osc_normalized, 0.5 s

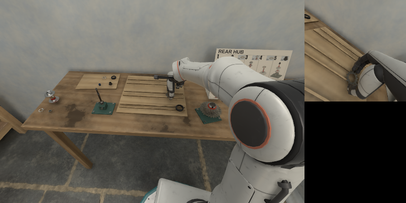R 641 219 39, 1 1 -100, 98 19 1, 55, tips 21 28 176, 33 104 178, 9 104 178, -14 57 94, -30 56 85. Base. Camera 19 177 604, 67 17 -73, 25 -97 0

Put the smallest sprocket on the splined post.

[-0.001, 0.003, -0.019, 0.000, 0.000, 0.000, 0.29, 0.000, -0.002, 0.001, 0.001, -0.013, 0.001, 0.000, -0.033, 0.000, 0.000, 0.000, 0.000, 0.000, 0.000, 0.000, 0.000, 0.000, 0.000]
